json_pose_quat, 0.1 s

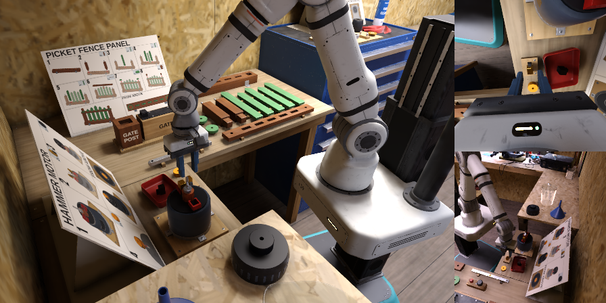R 496 -135 62, 0 0 -100, 97 24 0, 30. Camera 636 533 614, -29 -76 -58, -94 34 2
{"arm": {"position": [0.496, -0.135, 0.062], "rotation": [0.000, -0.616, -0.788, -0.002], "gripper": 0.030}}

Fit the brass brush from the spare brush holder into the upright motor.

{"arm": {"position": [0.496, -0.136, 0.058], "rotation": [0.001, -0.617, -0.787, -0.002]}}
